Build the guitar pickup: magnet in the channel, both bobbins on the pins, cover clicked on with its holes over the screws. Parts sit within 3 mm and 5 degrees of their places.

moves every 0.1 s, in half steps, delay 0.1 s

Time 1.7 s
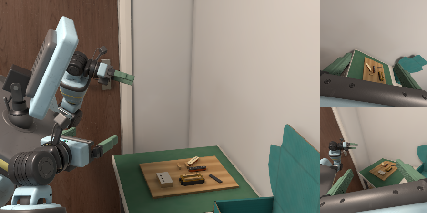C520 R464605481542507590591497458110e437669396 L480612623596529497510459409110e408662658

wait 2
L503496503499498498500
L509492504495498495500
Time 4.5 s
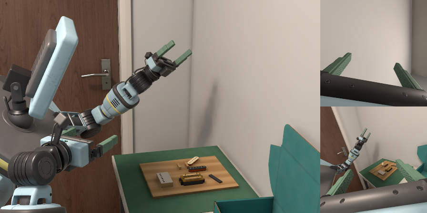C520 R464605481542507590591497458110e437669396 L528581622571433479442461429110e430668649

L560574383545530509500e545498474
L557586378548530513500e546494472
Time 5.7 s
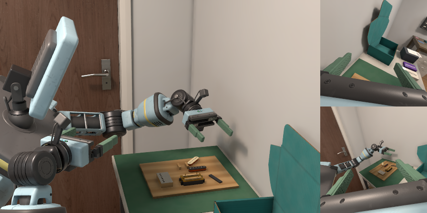C520 R465605481542507590591497458110e437669396 L553644561548532418414496448110e459659628

L505568497542502522500e527472473
L505556505539500519500e522472476
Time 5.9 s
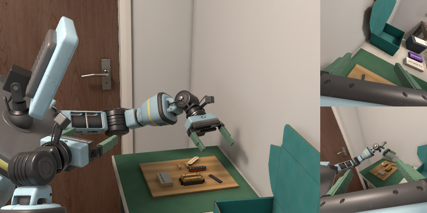C520 R464605481542507590591497458110e437669396 L554652560543549424414496449110e462656625

L502546509535498518500e520476476
L502536511529496515500
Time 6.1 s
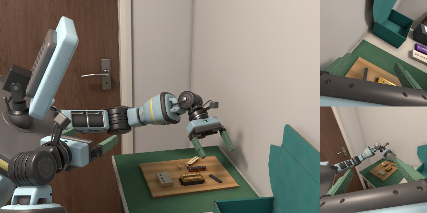C520 R464605481542507590591497458110e437669396 L555658560539562432414497448110e465653622

L501530515526496512500
L499522514521496509500
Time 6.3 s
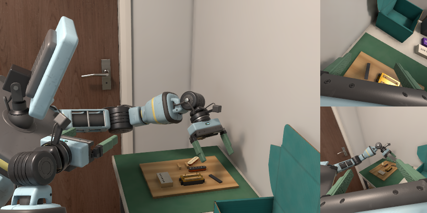C520 R465605481542507590591497458110e437669396 L555662562536571440415498447110e466651620

L500514510515498508500
L501508506511498505500
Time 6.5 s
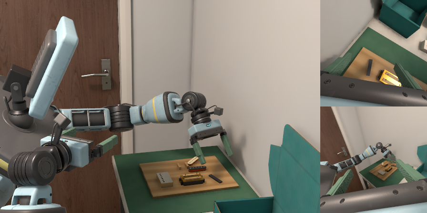C520 R464605481542507590591497458110e437669396 L555664563535576445416499446110e467649619

L501506504
hold
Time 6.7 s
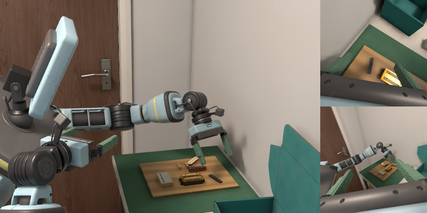C520 R464605481542507590591497458110e437669396 L555665564534579449416500445110e468648618

hold
hold
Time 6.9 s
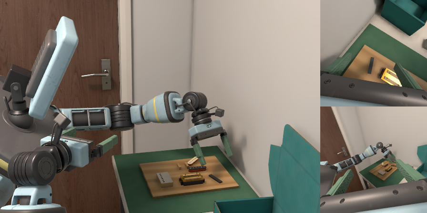C520 R464605481542507590591497458110e437669396 L555665564534579449416500445110e468648618

L500508498500500500486
L500518498500500500462
L500528498
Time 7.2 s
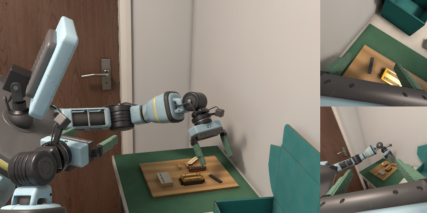C520 R464605481542507590591497458110e437669396 L555665564534579449417500445107e468648618

L500534500500500500460
L500538498500502500467
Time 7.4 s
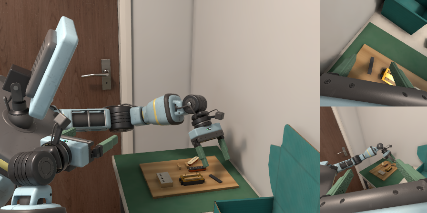C520 R464605481542507590591497458110e437669396 L555668564534579449416500445079e467650618

L500540498502502500464
L500536498
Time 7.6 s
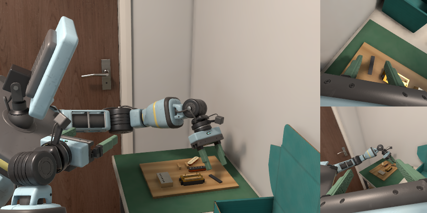C520 R464605481542507590591497458110e437669396 L555672564534579448416500446050e467652618

L499532498500500500490
L498528500
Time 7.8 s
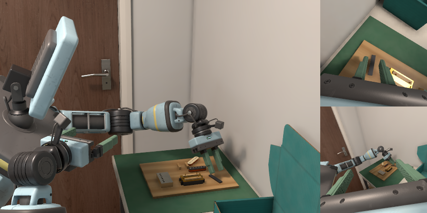C520 R465605481542507590591497458110e437669396 L555676563533579449416501446028e467654618

L500522500
L500514500
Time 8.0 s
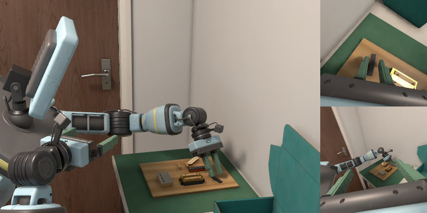C520 R464605481542507590591497458110e437669396 L555680563534579449416501446025e466655619

hold
hold
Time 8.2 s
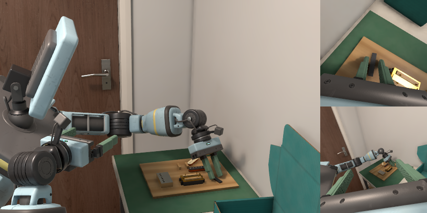C520 R464605481542507590591497458110e437669396 L555681563533579449416500446025e466656619

hold
L500500500500500500483
hold
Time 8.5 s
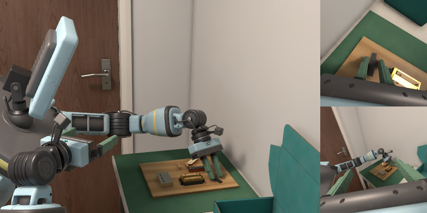C520 R464605481542507590591497458110e437669396 L555681563533579449416500446025e466656619

hold
hold
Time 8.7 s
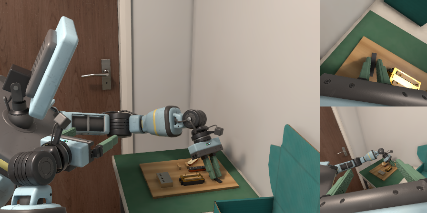C520 R464605481542507590591497458110e437669396 L555681563533579449416501446012e466656619

hold
L500500500500500500496
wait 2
L500478500
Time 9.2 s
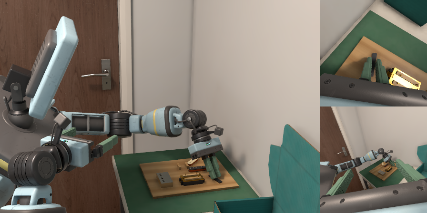C520 R464605481542507590591497458110e437669396 L555682563533579449416500446011e466656619

L500456500500498500500
L492450498500488500500
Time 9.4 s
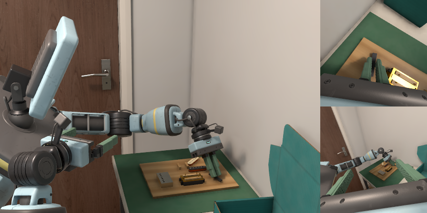C520 R465605481542507590591497458110e437669396 L555678563534579449416500446011e466655619

L486460499500476500500
L482474498500468500500
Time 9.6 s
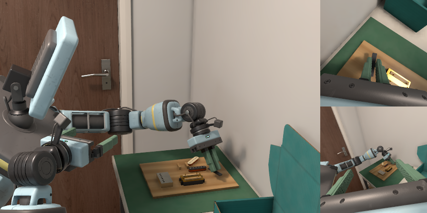C520 R465605481542507590591497458110e437669396 L554673563537579451420501441011e466653619

L478486497500464500500
L478496497500464500500
